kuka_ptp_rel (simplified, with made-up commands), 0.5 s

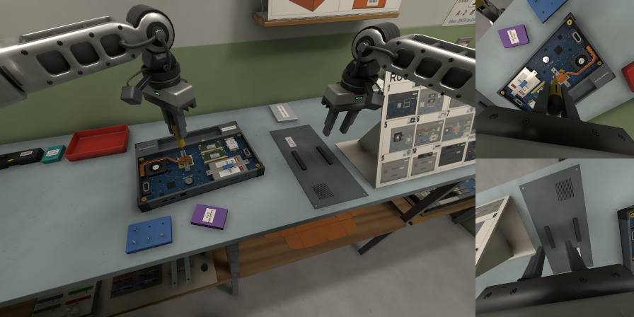R joints 86 44 -83 76 -94 93 22, 533 -276 977, 0 0 -100, -17 98 0, 40. L joints 91 30 -86 84 -89 96 -162, 499 132 1009, -1 0 -100, 60 80 0, 21. Torso joints 433. Base. Camera 120 -2 1307, 69 -2 -72, -3 -100 0

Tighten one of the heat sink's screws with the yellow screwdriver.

R: PTP_REL {A1 0.06, A2 -0.01, A3 0.02, A4 -0.01, A5 0.02, A6 0.07, A7 0.00}
L: PTP_REL {A1 1.42, A2 0.60, A3 -1.21, A4 0.52, A5 1.11, A6 -1.04, A7 45.86}
L: GRIP(0.0)
